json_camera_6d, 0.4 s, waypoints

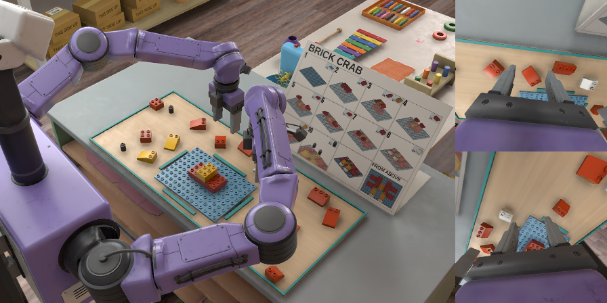R 82 43 1296, -1 73 69, -1 69 -73, 54. L -3 -83 1458, 0 73 69, 67 51 -54, 62. Base. Camera 1004, 0 -73 -68
{"right": {"position": [0.082, 0.043, 1.296], "rotation": [1.000, 0.014, -0.001, -0.011, 0.688, -0.725], "gripper": 0.054}, "left": {"position": [-0.003, -0.083, 1.458], "rotation": [0.744, -0.459, 0.486, 0.668, 0.512, -0.539], "gripper": 0.062}, "base": [0.000, 0.000, 0.000]}

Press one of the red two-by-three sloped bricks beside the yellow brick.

{"right": {"position": [0.211, 0.082, 1.293], "rotation": [0.759, -0.445, 0.475, 0.651, 0.521, -0.552], "gripper": 0.054}, "left": {"position": [0.054, -0.039, 1.425], "rotation": [0.745, -0.459, 0.485, 0.667, 0.513, -0.540], "gripper": 0.062}, "base": [0.000, 0.000, 0.001]}
